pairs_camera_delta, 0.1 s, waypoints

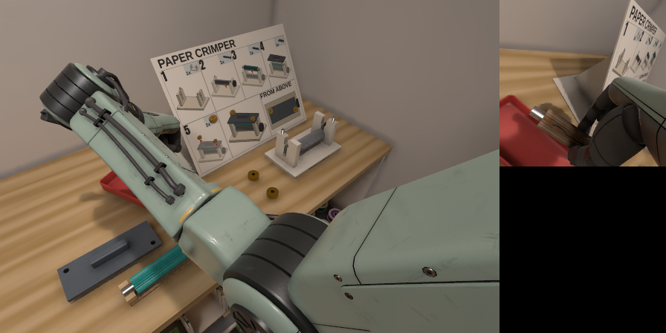R -202 -8 602, -2 72 69, 32 -65 69, 13, tips 19 33 149, 21 77 150, 9 53 76, -14 51 67. Base. Camera 513, 2 -72 -69

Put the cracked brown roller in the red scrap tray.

position x=-39 y=+20 z=+11 rotation rx=-0.1 ry=+4.4 rz=+4.5 grip=-13 thumb thumb_x=+2 thumb_y=+19 thumb_z=-5 index index_x=+3 index_y=-19 index_z=-6 middle middle_x=+0 middle_y=+0 middle_z=+0 ring ring_x=+0 ring_y=+0 ring_z=+0 | base forward=+0 left=+0 turn_left=+0.0
